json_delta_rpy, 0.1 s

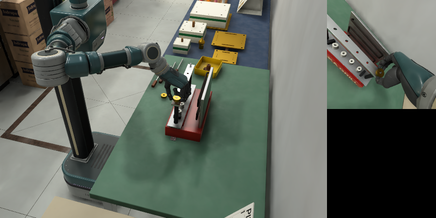R 539 -228 197, 1 -4 -100, 97 23 0, 25, tips 15 26 124, 24 66 126, 6 66 126, -10 40 66, -22 39 59. Base. Camera 733 -1131 918, -20 74 -65, 96 27 1

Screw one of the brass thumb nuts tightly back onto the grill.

{"arm": {"position": {"x": -0.2, "y": 0.1, "z": -0.3}, "rotation": {"roll": -0.1, "pitch": -0.3, "yaw": -8.7}, "grip": 0.10, "thumb": {"thumb_x": 0.6, "thumb_y": 3.7, "thumb_z": -1.3}, "middle": {"middle_x": 0.1, "middle_y": -2.6, "middle_z": -1.1}, "little": {"little_x": 0.1, "little_y": 0.2, "little_z": -1.1}}}
